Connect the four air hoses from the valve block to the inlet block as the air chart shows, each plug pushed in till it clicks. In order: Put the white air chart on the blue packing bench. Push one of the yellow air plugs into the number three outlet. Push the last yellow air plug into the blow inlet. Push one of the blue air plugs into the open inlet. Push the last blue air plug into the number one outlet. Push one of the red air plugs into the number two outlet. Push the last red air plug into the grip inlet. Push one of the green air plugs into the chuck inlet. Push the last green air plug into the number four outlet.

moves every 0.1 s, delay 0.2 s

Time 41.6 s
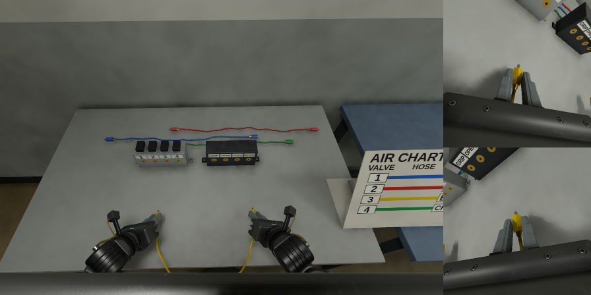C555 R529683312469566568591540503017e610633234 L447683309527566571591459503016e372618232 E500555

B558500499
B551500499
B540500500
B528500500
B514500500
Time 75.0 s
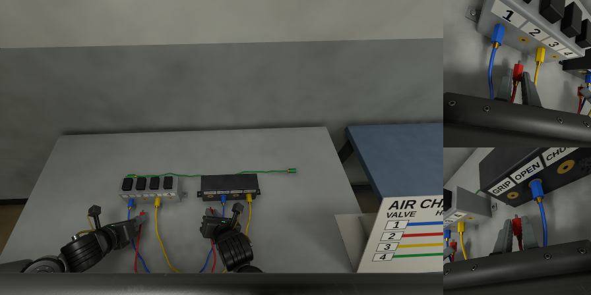C555 R492683314467566568591541505016e572643238 L434683308529573562591459505016e359603244 E500555

R500500512 L499500513
R500500519 L499500520
R500500521 L499500522
R500499520 L499500520500501500500
R499499515 L499500516
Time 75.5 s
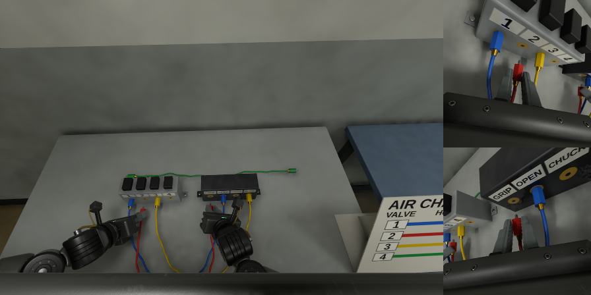C555 R492683319468566568591541504016e572643243 L434683313529573562591459505016e360603248 E500555

R499499513 L499499513
R500500513 L499499512
R500500514 L499500514
R500500515 L499500516
R499500515 L499500515
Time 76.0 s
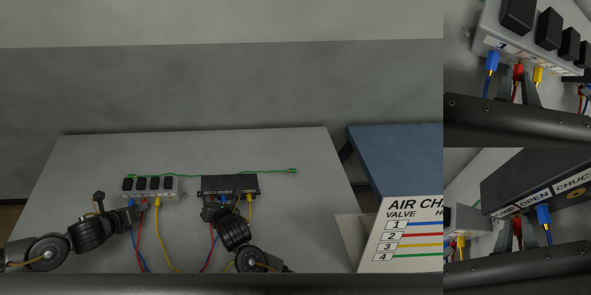C554 R492683326467566568591540505016e572643248 L433683320530573561591459504016e360603253 E500555

R499500512
R500500508 L499500507
R500500504 L500500503
R500500501 L500500500
R500500499 L500500498
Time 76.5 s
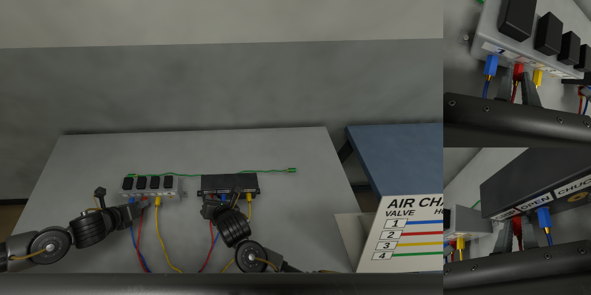C554 R492683327467566567591540505016e572643249 L433683322530574561591459504016e360603253 E500555

hold
hold
hold
hold
R501500499500500500515
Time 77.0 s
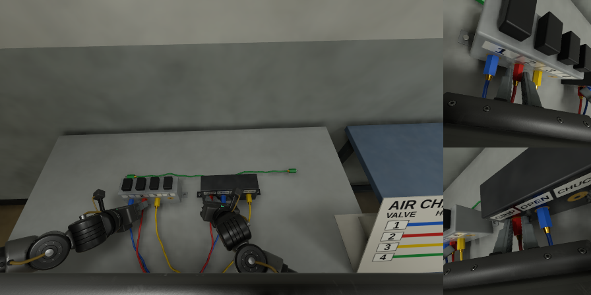C555 R492683325467566568591541505016e572643246 L433683320530573562591459504016e360603251 E500555

R501500499500500500508
hold
hold
hold
hold
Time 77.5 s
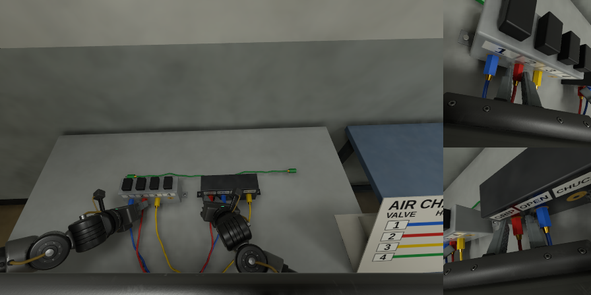C555 R492683325467566568591541505024e572643246 L433683320530573562591459504016e361603251 E500555

R500500499
R500500497
R500499496
R500499497
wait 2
R500500499500500500476
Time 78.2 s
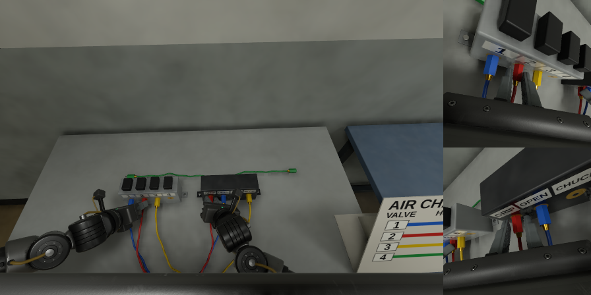C555 R492683324467566568591541505024e572643246 L433683320530573562591459504016e361603251 E500555

hold
hold
R500500500
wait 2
R500500501
R500500503
R500500505
R500500508
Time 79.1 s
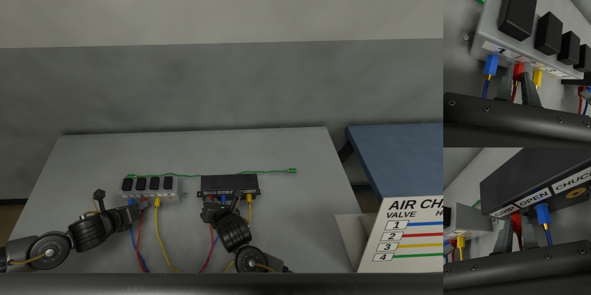C555 R492683324467566568591541505016e572643246 L433683320530573562591459504016e361603251 E500555

R500500509
hold
R500500506
R500500503
R500500501
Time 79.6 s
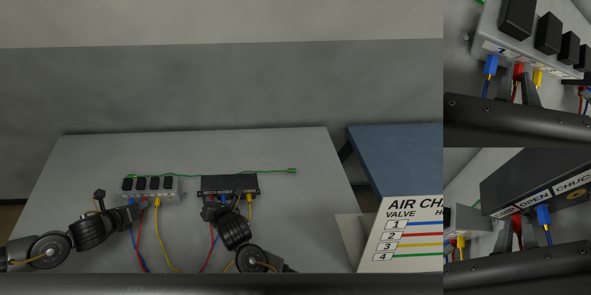C555 R492683325467566567591541505016e572643247 L433683321530573562591459504016e361604252 E500555

R500500499
R500500498
hold
hold
R500500498499500500516 L500499498500500500516
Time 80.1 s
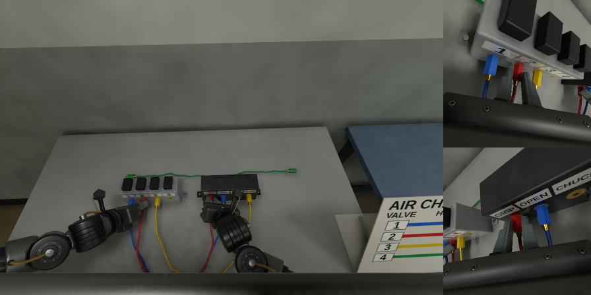C555 R492683324467565568591541505016e572643246 L433683320530573562591459504016e361603251 E500555

hold
hold
hold
L500500500
hold
R501499500 L500499501
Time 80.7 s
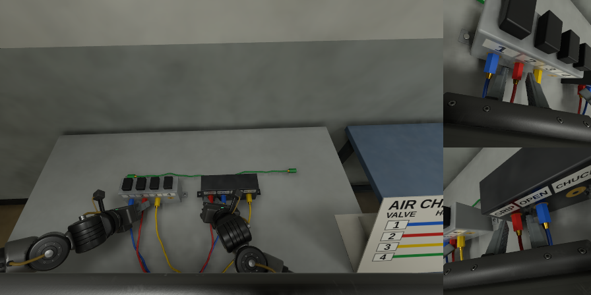C555 R492683324467566568591541504032e572643246 L433683320530573562591459504032e360603251 E500555

R503494498 L497494499
R506487495 L494486497
R512474493 L488472494
R519464492 L483460493
R525456493501500500500 L477451495500499500500
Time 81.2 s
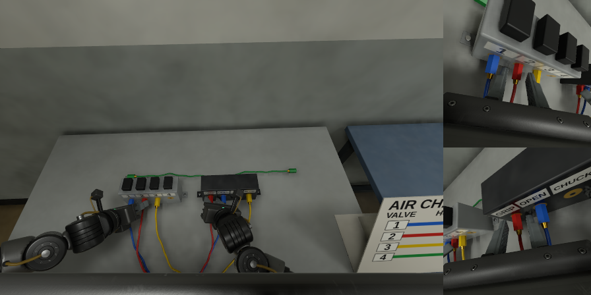C555 R494680323467566568591541504032e574643245 L432680319530573562591459504032e357599250 E500555

R528455498 L475449499501499500500
R531459510 L474451507502498500500
R532467523500502501500 L475457516503497500505
R531480539499503500500 L478469529504494500500
R527494549498504500500 L482484540505492501500
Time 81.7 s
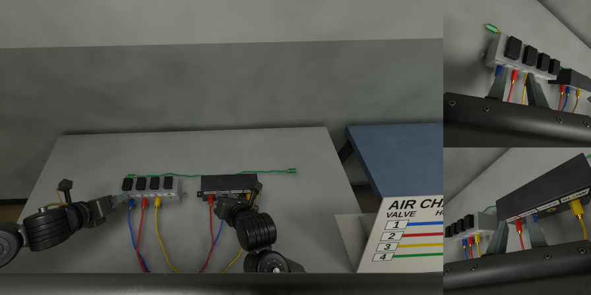C555 R506660323467565568591541505032e582642247 L420656319528572564591459505032e347577248 E500555

R524506556496506498500 L485499547505489502500e507515517
R522513556494508497504 L488507550505487503505
R519514552493511496500 L489511549504484504500
R518513547492514495500 L489513546503481505504
R518510540492516494500 L489512541502479505500
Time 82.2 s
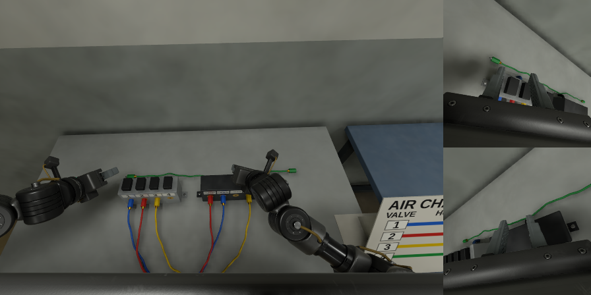C555 R518659347476570567592538493036e586639261 L412652339515567573590461517042e350583255 E500555

R518507533492516494500 L490511536501479505504
R519506526492517493500 L491510531500479505500
R519504520493518493500 L491508526499480504504
R520502515494519492500 L491507520498480503500
R520502511494519493500 L491506516497480503504
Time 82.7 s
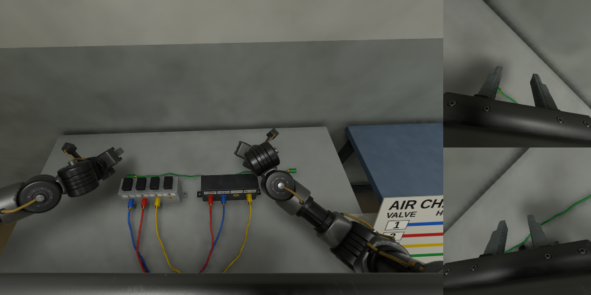C555 R527664364501580560590526464036e582632282 L407658357485566574583467546054e362599267 E500555

R520503508495519493500 L493506513497480503500
R519504506495519493500 L494506511496481502504
R521504504496519493500 L495507509496481501500
R521505502496519494504 L496508506495481501504
R522507500497519494500 L497509504495482501500
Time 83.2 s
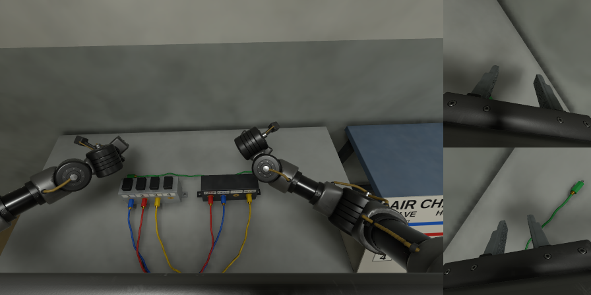C555 R537665369528583549576512436036e580623296 L403661365460568561564473572062e375611275 E500555

R522508498497519493500 L499510502494482500500
R524510497498520493497 L500512500494482500500
R524511496498520494500 L503513498493482499500
R526514495499520494500 L505515496493482499500
R528516493500520494500 L508517494493483499505
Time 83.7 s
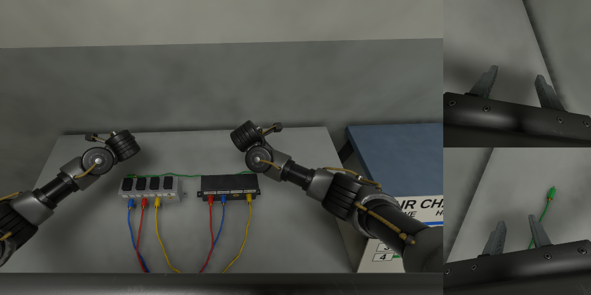C555 R548669369550580532551502414038e576619302 L402666366444573540540481590066e390619282 E500555

R530518491501520494500 L510520491492483499500
R532520488501520494500 L514523488492483499500
R534521486501518495500e493503497 L518525484492483499497
R533519485501517495500e496504496 L521525483493485499500
R527514486501512496500e500504496 L518520485495488499500
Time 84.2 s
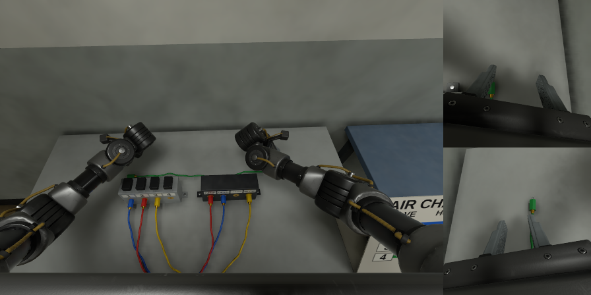C555 R562678365566574512520499402038e572620302 L407676362438578513511493599071e406623288 E500555

R519509489501508497500e502503496 L514515488496492499500
R510504494501504498500e502502498 L507507493
L503503497
hold
hold
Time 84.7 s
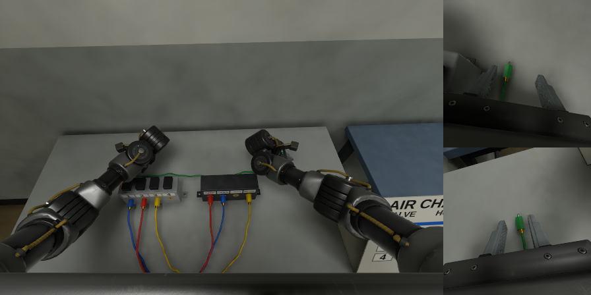C555 R572683360570571503504500400038e572621300 L413683356439579498496500600068e413625289 E500555

R500500500
hold
hold
R502505500500500500503 L497505499500499500497
R505511500500499500495 L495511499500499500494
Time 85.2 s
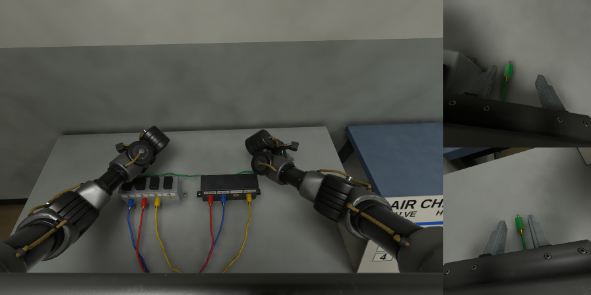C555 R572683360571571503504500400038e572621300 L414683356439579498496500600068e413625289 E500555

R507518500 L494517499
R506521500500499501490 L495520500
R504520499 L497519500
R502515500 L499515500
R500509500 L500508500
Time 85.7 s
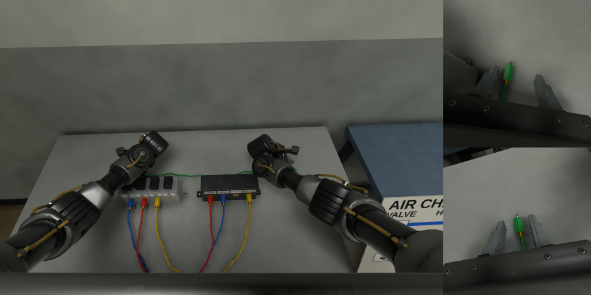C555 R575691360570571503505499400035e568623298 L411691356439579497495500600062e415625290 E500555

L500503500500500500503
hold
hold
L501500499500500500496
R500500500500500500469 L500500500500500500460
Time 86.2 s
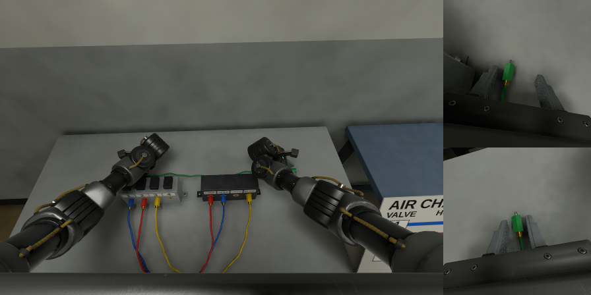C555 R575693360570571504505500400031e567623297 L411693356439579497495500600065e416625290 E500555

L500500500500500500460
L500500500500500500460
L500500500500500500467
hold
hold
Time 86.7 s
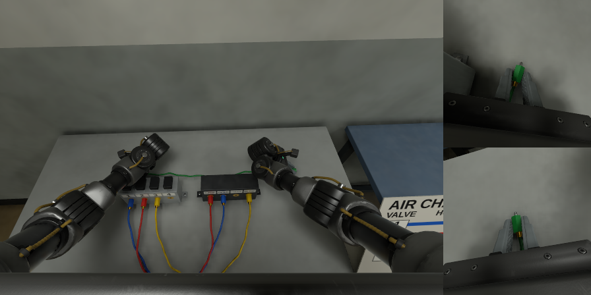C555 R575693360570571503505500400016e567624297 L411693356439579497495500600017e416625290 E500555

R499497500 L500498500
R499494500 L501494500
R499489501500497499500 L502489500
R499484501500492499500 L503484500
R498483501500489500500 L503482499
R498485501500488500500 L502485499
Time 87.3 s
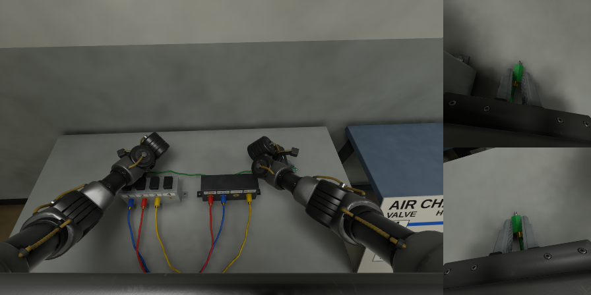C555 R574690360571571505508500400016e571623297 L412690356439579497495500600016e415625290 E500555

R498490501500491500500 L501490500
R499495501500495500500
hold
L500500500
hold
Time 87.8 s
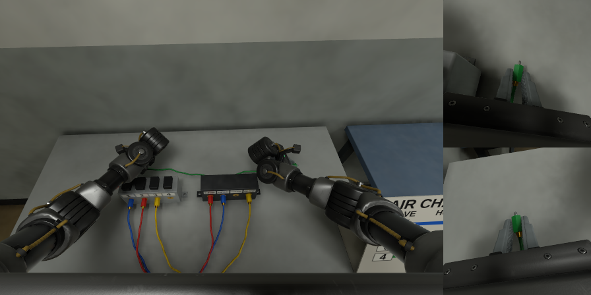C555 R573685361569571516522500403016e579623297 L412685356438579497495500600016e413625290 E500555

R500499500
R499495504500499500500 L501498501501501500500
R497488510501498501500 L503497504501503499500
R495476519501495501500 L506493508501507498500
R492465526502493502500 L510489511501511497500
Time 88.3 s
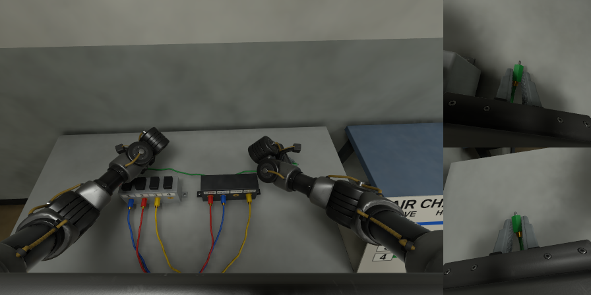C555 R573684362569571516523500403016e579622298 L413685357439579498496500600016e413625290 E500555

R490455529503490502500 L513484513502515497500
R490451529504489502500 L514481514504518497500
R491452524505487501500 L512478512505519497500
R492456519505487501500 L510476509506520497500
R493460513505486501500e521482509 L508476506507519497500
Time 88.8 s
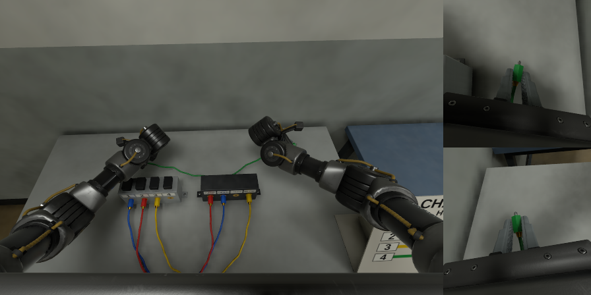C555 R569665374563572529537505407016e584615304 L418678362443581514518496598016e411625288 E500555

R495463509506486501500 L507476503508519498500
R496468504506486501500 L505476499508519498500
R498471500507486501500 L503476495509519498500
R499474495507485501500 L500476491509518498500
R501477492507484502500 L498476487510518498500
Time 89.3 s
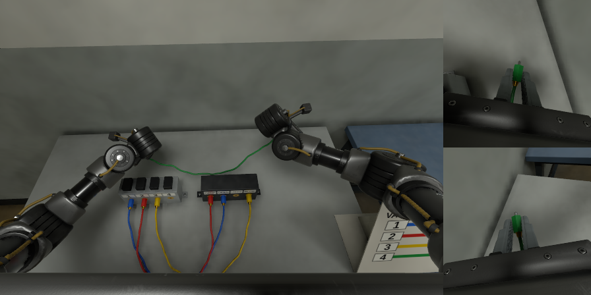C555 R566646379551568552559516421016e598606308 L422666364457579543551482584016e397625279 E500555

R502480488507483503500 L496477481510518497500
R503484483507482503500 L494478476510518497500
R504487478507481503500 L493480471509517497500
R504491475506481504500 L492482467508517497500e452470462
R503495471505481504500 L492486462506516496500e454466460
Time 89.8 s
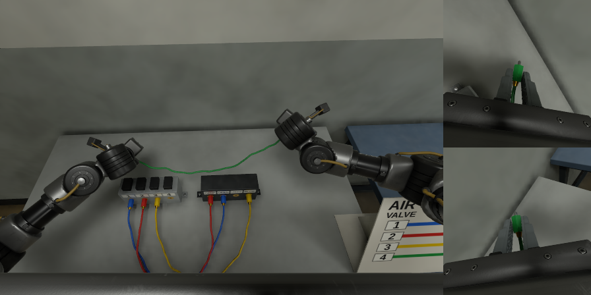C555 R567637372531563572578527443016e617601301 L420654354477572566572467561016e377617264 E500555

R502499466505480505500e534512449 L492488458505515496500e456462460
R500502460504480505500e532522432 L493490456504514496500e461460463
R496508455503480505500e531517429 L496495453502513497500
R491512451502481504500e528503443 L501498453500513498500
R484518447500481504500e522497455 L507502454498512499500
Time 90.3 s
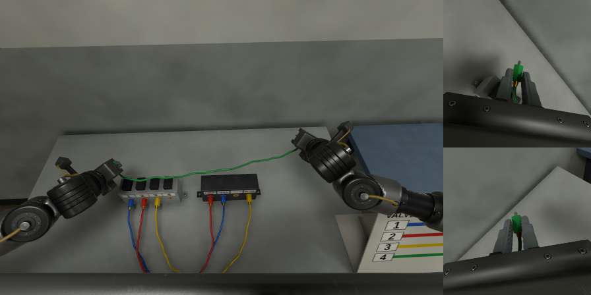C555 R567636355501559581589536473016e633606275 L417649334499567574582458539016e358600245 E500555

R477522447498483504500e510505461 L514508460496511499500
R472525449497486503500e499515464 L519512466495510500500
R468527453496489502500e487526467 L523514473495510500500
R465529457496491501500e477532468 L528516477495509500500
R462531462497492500500e469537469 L531520482496508501500
